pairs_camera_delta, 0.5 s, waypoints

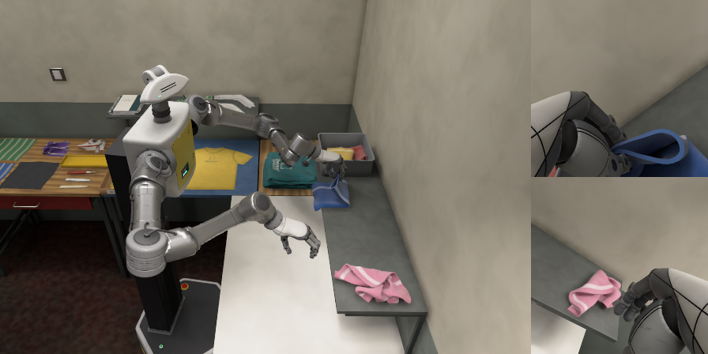R 114 236 1325, 17 80 57, 97 -5 -23, 59, tips 12 13 134, 24 88 136, 6 89 135, -11 89 131. L 311 3 1761, 32 76 57, -95 24 21, 1, tips 18 -44 133, 24 -62 136, 5 -62 136, -11 -54 132. Base. Camera 1485, 0 -80 -61

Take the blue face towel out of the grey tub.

R: position x=+0 y=+0 z=+0 grip=+1 thumb thumb_x=-1 thumb_y=+0 thumb_z=+0 index index_x=+0 index_y=+0 index_z=+0 middle middle_x=+0 middle_y=+0 middle_z=+0 ring ring_x=+0 ring_y=+0 ring_z=+0 | L: position x=-21 y=+12 z=+9 rotation rx=-0.1 ry=+3.4 rz=-5.2 grip=-1 thumb thumb_x=+3 thumb_y=-28 thumb_z=-13 index index_x=-3 index_y=+20 index_z=-9 middle middle_x=+0 middle_y=+11 middle_z=-6 ring ring_x=+0 ring_y=-1 ring_z=+0 | base forward=+1 left=+0 turn_left=+0.0
